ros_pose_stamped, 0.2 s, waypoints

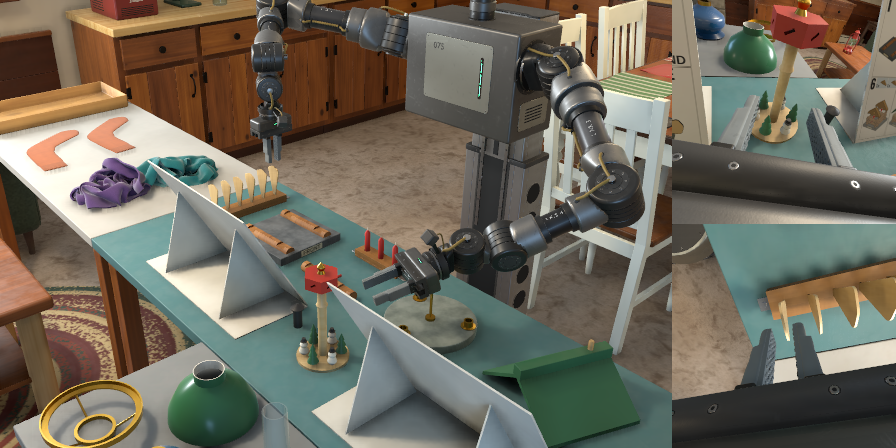R 419 -413 140, 0 0 -100, 100 -3 0, 20. L 684 280 135, 89 -38 -26, -39 -92 0, 52. Base. Camera 1530 1144 912, -58 -67 -46, -75 66 -1
right_pose: {position: {x: 0.4190, y: -0.4132, z: 0.1396}, orientation: {x: -0.717, y: -0.698, z: 0.000, w: 0.000}}
right_gripper: {position: 0.0199}
left_pose: {position: {x: 0.6844, y: 0.2804, z: 0.1346}, orientation: {x: 0.777, y: -0.158, z: 0.597, w: 0.123}}
left_gripper: {position: 0.0517}
base: {forward: 0.0000, left: 0.0000, turn_left: 0.000}

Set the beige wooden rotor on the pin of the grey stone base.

right_pose: {position: {x: 0.4188, y: -0.4131, z: 0.1396}, orientation: {x: -0.717, y: -0.698, z: 0.000, w: 0.001}}
left_pose: {position: {x: 0.7198, y: 0.2658, z: 0.1244}, orientation: {x: 0.778, y: -0.157, z: 0.596, w: 0.122}}
left_gripper: {position: 0.0454}
